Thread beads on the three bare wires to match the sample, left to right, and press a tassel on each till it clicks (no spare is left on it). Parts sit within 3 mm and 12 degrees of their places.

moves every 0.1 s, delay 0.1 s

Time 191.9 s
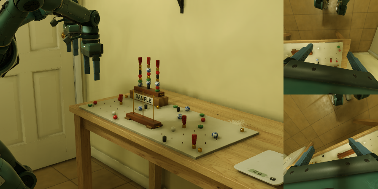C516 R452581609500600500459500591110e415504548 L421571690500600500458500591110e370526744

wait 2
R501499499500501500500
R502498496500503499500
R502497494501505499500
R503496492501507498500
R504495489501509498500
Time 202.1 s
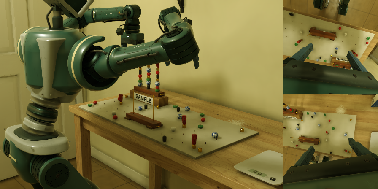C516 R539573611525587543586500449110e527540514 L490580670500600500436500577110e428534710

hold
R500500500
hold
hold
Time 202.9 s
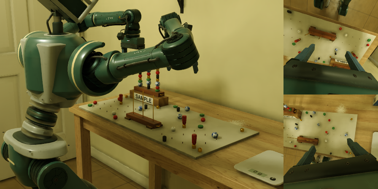C516 R540577613525587543586500449097e527543515 L490584671499600499431500572094e428538710

R513521530500500500460 L505522514495467503460
R515525534500500500460 L506524515494461503462
R517527538500500499465 L507525516493457503500e492511507
R519530541e514494541 L507525517492453502500
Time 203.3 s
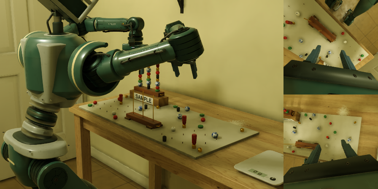C516 R546586625525587543586500449061e532540525 L493593677497600491405500531058e427543713

R520531543e513496545 L507525518491450500500
R520531545e512501547 L507525519491448498500
R520532545e510506548 L507526520491447496500
R521532545e508510549 L506525520492447495500
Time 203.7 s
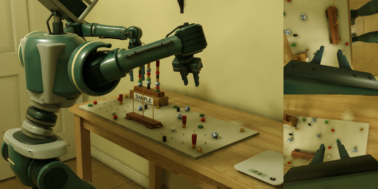C516 R554599643525587542586500449039e538538543 L496604685509597480408500461043e421547716

R521532546e506515549 L506525521493447493500
R521532546e503518549 L506525521495447492500
R520532545e500521548 L505525521496448492500
R519530542e497523546 L504524520498451491500
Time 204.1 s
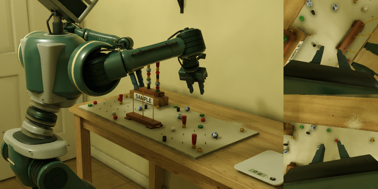C516 R564615664525587542586500449039e540546569 L498616695535593489469500405043e409552721

R518529539 L503524519499454491500
R516527535 L502524517500458492500
R514526531 L502523516500462493500
R511522523 L502521512501469494500
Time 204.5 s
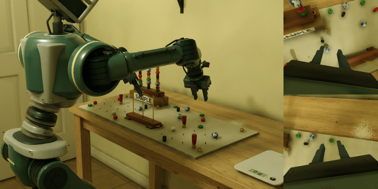C516 R570626679525587542586500449039e538557586 L500626702545589513529500404043e409555721

R507518514 L501518508502477496500
R504509506 L500510503501487498500
R501503502
hold
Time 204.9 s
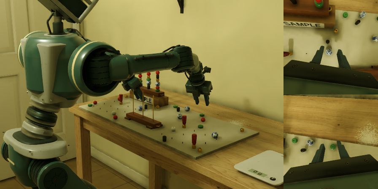C516 R572631682525587543586500449039e536562590 L500631704544587524549500413043e412558721

hold
L500507501
L500514501
R500500500500499500500 L499522500
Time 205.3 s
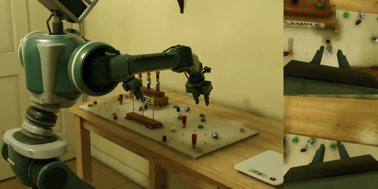C516 R572631682526587543586500449039e536562590 L500632704544587524549500413043e412559721

L500524500e505511499
R500500500 L500522499e506510499
L500517499e506508498
L500510500
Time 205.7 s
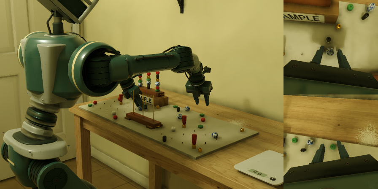C516 R572631682525587543586500449039e536562590 L500641704544587524549500413043e414563720

hold
hold
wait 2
L500500500500500500479
hold
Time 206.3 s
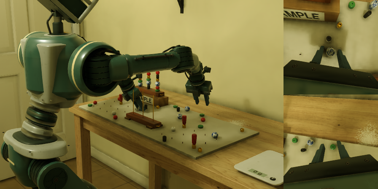C516 R572631682525587543586500449039e536562590 L500643704544587524549500413043e415565720

hold
hold
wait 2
L500499500
L500494500
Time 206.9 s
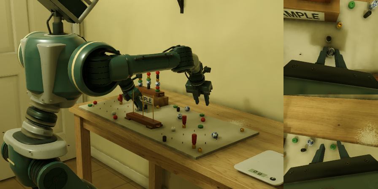C516 R572631682525587543586500449039e536562590 L500643704544587524549500413026e415565720

L500486500
L500475500500501500500
L499465499500503500500
L498456495500505500500e489475501
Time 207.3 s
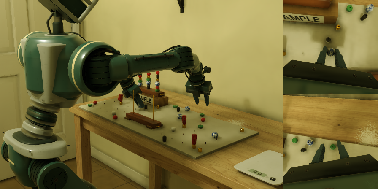C516 R572631682525587543586500449039e536562590 L500638704544587524548500413026e413562721

L495453488500507500500e488473500
L490455478500508500500
L486459468500508500500
L484465463500508500500
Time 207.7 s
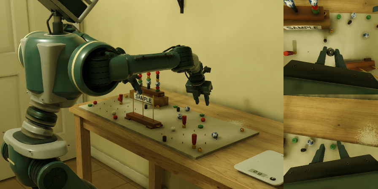C516 R572631682525587543586500449039e536562590 L497619699546586520540500408026e408552721

L483471460500508501500
L483476461500507501500e500483496
L484479464500506500500e502483495
L487488470500505500500
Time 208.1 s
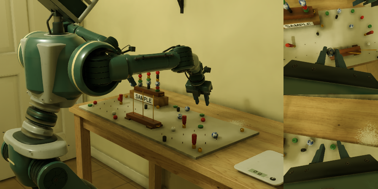C516 R572631682525587543586500449039e536562590 L489605681548587515529500404026e406543719

L490497477
L494505487499502500500
L498507495
L500506499
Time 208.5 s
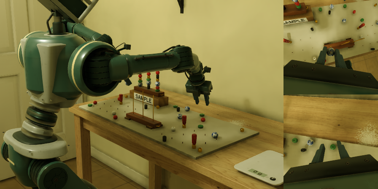C516 R572631682525587543586500449039e536562590 L486604673549586513525500403026e408542719

hold
L500500500
hold
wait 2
R500501500 L509500502
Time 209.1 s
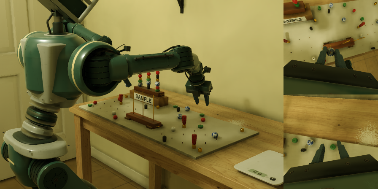C516 R572631682525587543586500449039e536562590 L486605673549586512524500403026e408543719

R501503499 L516501504
R501505499 L516505504
R501506499 L509508502
R500506499 L504508501
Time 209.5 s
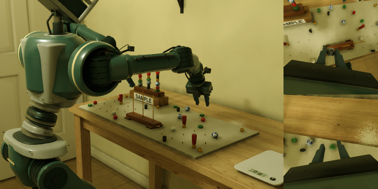C516 R572632682525587543586500449039e536562590 L490606674549587512525500403026e411544719

R500508499 L501506501
R500509499 L500505500
R500509500 L500507500
R500509500 L500512500e504502499
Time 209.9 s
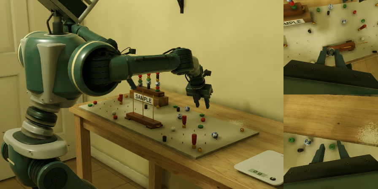C516 R572636682525587543586500449039e536565591 L491609675549586512524500403026e412546719

R500510500 L500517500
R500510500 L500525499
R499509500 L499534499
R500508501 L499540500
